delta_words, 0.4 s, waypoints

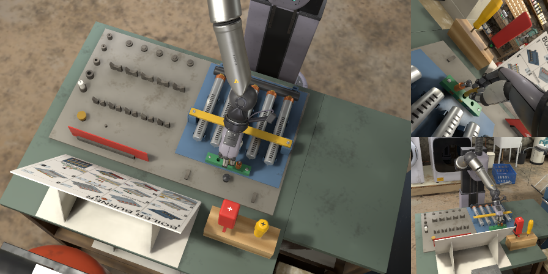R 104 1263 471, 0 100 0, -33 0 -94, 8, tips 12 29 105, 20 49 105, 5 51 106, -9 36 47. Base. Camera 1344, 2 92 39, 100 -3 0

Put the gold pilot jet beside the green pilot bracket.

R left 1 down 2 away 2 tipleft 1 close 8t499513496i499495498m500492497r500500500
